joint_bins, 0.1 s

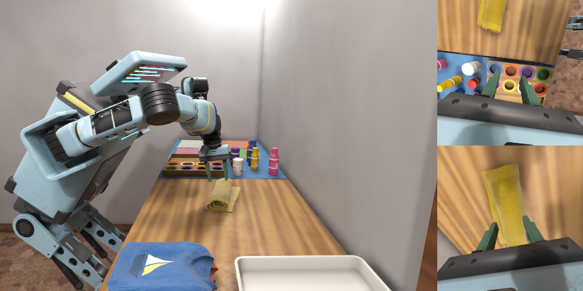R joints 149 12 -114 95 -75 68 -11, 526 -17 90, 16 0 -99, -99 2 -16, 53. L joints 154 60 -93 120 115 -92 -27, 426 240 227, 9 -14 -99, -100 0 -9, 42. Torso joints 304. Base. Camera 610 -1082 455, -8 97 -22, 100 8 2

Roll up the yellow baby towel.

129 125 127 129 125 126 132 122 124 133 136 130 129 122 127 98 128 128 128 128
